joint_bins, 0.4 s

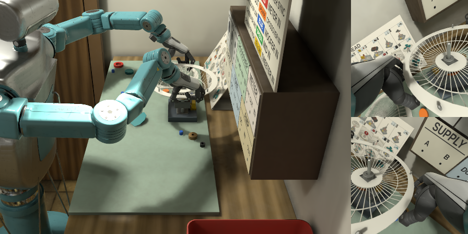R joints 96 1 -71 74 48 -80 67, 626 85 937, -1 20 -98, 100 9 1, 39, tips 15 10 116, 15 84 117, 6 44 74. L joints 93 66 -70 101 72 -65 46, 603 331 935, 2 -22 -98, -100 -10 0, 39, tips 15 -9 115, 15 -84 116, 6 -44 74. Torso joints 192. Base. Camera 573 -1144 1671, 1 84 -54, 100 -1 1

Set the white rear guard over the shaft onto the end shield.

131 127 131 127 130 125 126 104 127 128 128 128 128 128 128 128 128 132 127 130 127 131 122 127 104 128 128 128 128 128 128 128 128 128 128 128 128 128
